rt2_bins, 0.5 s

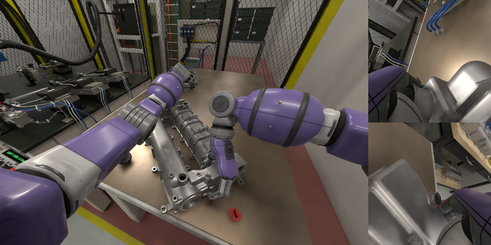R 365 49 960, -23 37 -90, -63 -76 -15, 60, tips 15 10 124, 21 84 125, 4 84 125, -12 85 121. L 659 402 969, -27 23 -93, -64 -77 0, 87, tips 15 4 124, 21 -98 126, 4 -98 125, -12 -98 121. Base. Head 26 39. Camera 162 37 1330, 70 34 -63, 43 -90 0

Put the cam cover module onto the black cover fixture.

0 128 128 127 128 128 128 124 128 132 128 128 125 129 128 124 128 128 124 128 128 128 127 128 128 128 55 128 122 128 128 132 128 128 133 128 129 133 128 128 128 128 128 128
